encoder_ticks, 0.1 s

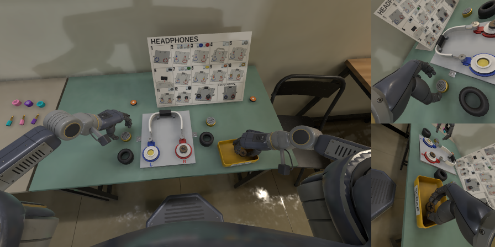R joints 92 79 -132 109 101 -29 -61, 311 -259 821, 0 0 -100, 49 87 0, 25, tips 15 26 124, 24 66 125, 6 66 126, -10 43 56, -22 42 50. L joints 80 65 -110 107 61 -44 -2, 429 222 861, 0 0 -100, -81 59 0, 51, tips 15 -13 124, 23 -80 125, 6 -80 125, -10 -40 66, -21 -40 59. Torso joints 611. Base. Head -5 60. Camera 99 -6 1456, 50 -4 -87, -9 -100 0
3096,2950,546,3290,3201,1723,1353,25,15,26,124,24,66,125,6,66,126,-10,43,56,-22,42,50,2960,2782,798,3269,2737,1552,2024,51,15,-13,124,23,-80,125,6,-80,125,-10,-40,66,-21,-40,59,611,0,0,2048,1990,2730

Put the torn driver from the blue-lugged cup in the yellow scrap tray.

3097,2950,546,3290,3200,1723,1353,28,15,24,124,24,68,125,6,68,126,-10,43,56,-22,42,50,2960,2782,797,3269,2737,1553,2024,52,15,-13,124,23,-80,125,6,-81,125,-10,-40,66,-22,-40,59,611,0,0,2048,1991,2728
